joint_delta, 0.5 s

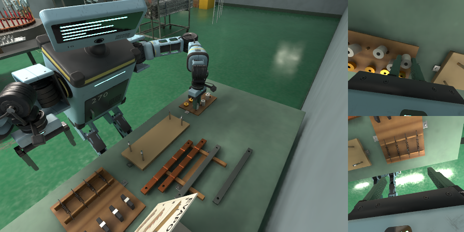R joints 122 80 -61 131 111 -112 55, 340 -361 208, 1 0 -100, 0 -100 0, 110. L joints 126 66 -102 118 89 -83 52, 448 322 36, 0 0 -100, 0 -100 0, 25. Torso joints 352. Base. Camera 879 -412 674, -48 59 -65, 78 62 -2

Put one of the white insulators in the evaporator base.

R501500501498501499499500 L591450548499602411548496 T499 B500500500
